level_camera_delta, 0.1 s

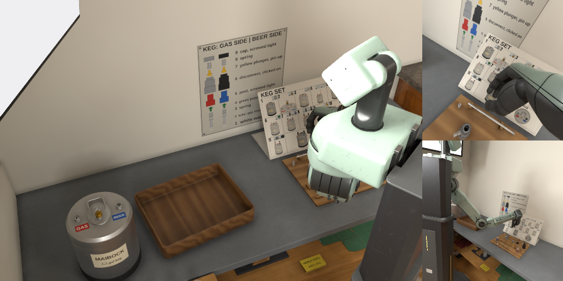R 397 1194 1477, -26 96 1, -47 -14 87, 16, tips 20 38 149, 31 74 150, 8 74 150, -13 48 79. Base. Camera 2115, -2 64 77, 100 3 0

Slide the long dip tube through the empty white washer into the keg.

R548510520500506500501t500500500i500500500m500500499r500500500 B500500500
